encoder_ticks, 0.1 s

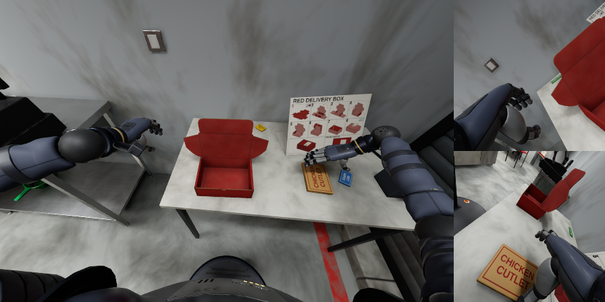R joints 41 49 -26 64 90 -93 -86, 532 -400 98, 0 0 -100, 10 100 0, 96, tips 15 -36 106, 21 130 107, 4 130 108, -13 130 104, -30 123 86. L joints 88 85 -94 136 35 -49 65, 492 282 270, 36 -5 -93, -92 14 -37, 47, tips 15 -16 124, 21 -78 126, 4 -78 125, -12 -78 122, -28 -80 109. Torso joints 738. Base. Camera 128 5 646, 66 4 -75, 6 -100 0
2509,2601,1758,2775,3072,986,1070,96,15,-36,106,21,130,107,4,130,108,-13,130,104,-30,123,86,3053,3012,977,3598,2447,1492,2783,47,15,-16,124,21,-78,126,4,-78,125,-12,-78,122,-28,-80,109,738,0,0,2048

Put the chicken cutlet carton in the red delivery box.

2492,2587,1754,2744,3063,1009,1035,96,15,-29,114,21,129,107,4,129,108,-13,124,109,-29,120,89,3054,3011,977,3597,2447,1491,2783,47,15,-16,124,21,-78,126,4,-78,125,-12,-79,122,-28,-80,109,738,0,0,2048
